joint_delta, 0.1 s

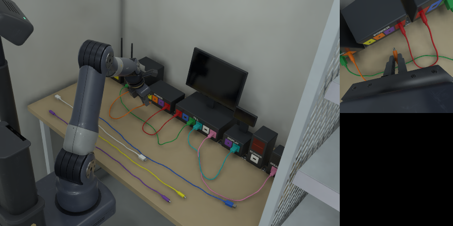R joints -22 33 87 -19 43 45, 563 153 878, 38 -8 -92, -19 -98 1, 10. Torso joints 401. Base. Camera -528 -834 1969, 62 48 -61, 66 -75 8

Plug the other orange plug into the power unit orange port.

R504547448552489376490 B500500500
